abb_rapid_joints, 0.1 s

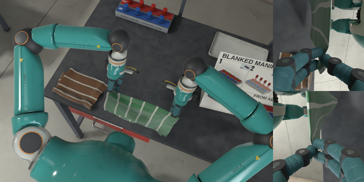R joints 103 63 -65 111 123 -102 76, 339 -144 257, -24 0 -97, 97 0 -24, 0, tips 0 -11 144, 12 -1 146, -12 -1 145. L joints 107 57 -69 108 -56 99 -102, 339 103 256, -25 0 -97, -97 1 25, 0, tips 0 11 144, 12 -1 146, -12 -3 146. Torso joints 479. Base. Camera -33 -97 1119, 41 12 -90, 37 -93 4
T_ROB_R: MoveAbsJ [102.8,62.7,-65.1,111.2,122.7,-101.9,76.0], vmax, fine, tool0;
T_ROB_R: g_MoveTo 0.0;
T_ROB_R: Set_thumb [0.0,-10.5,144.1];
T_ROB_R: Set_index [11.5,-0.9,145.6];
T_ROB_R: Set_middle [-11.5,-1.1,144.9];
T_ROB_L: MoveAbsJ [106.7,56.5,-68.7,108.2,-56.3,99.1,-101.7], vmax, fine, tool0;
T_ROB_L: g_MoveTo 0.0;
T_ROB_L: Set_thumb [0.0,11.1,144.4];
T_ROB_L: Set_index [11.5,-0.9,146.3];
T_ROB_L: Set_middle [-11.5,-3.0,146.2];
Set_torso [478.8];
Set_base [0.0,0.0,0.0];

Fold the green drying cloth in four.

T_ROB_R: MoveAbsJ [101.9,61.7,-67.3,109.8,117.6,-100.0,73.7], vmax, fine, tool0;
T_ROB_R: Set_thumb [0.0,16.0,128.5];
T_ROB_R: Set_index [11.5,-21.1,133.3];
T_ROB_R: Set_middle [-11.5,-19.8,133.4];
T_ROB_L: MoveAbsJ [104.9,55.6,-69.9,106.8,-60.9,97.8,-103.8], vmax, fine, tool0;
T_ROB_L: Set_thumb [0.0,-15.6,128.8];
T_ROB_L: Set_index [11.5,21.1,132.9];
T_ROB_L: Set_middle [-11.5,18.1,134.1];
Set_torso [479.8];
Set_base [0.0,0.1,0.0];
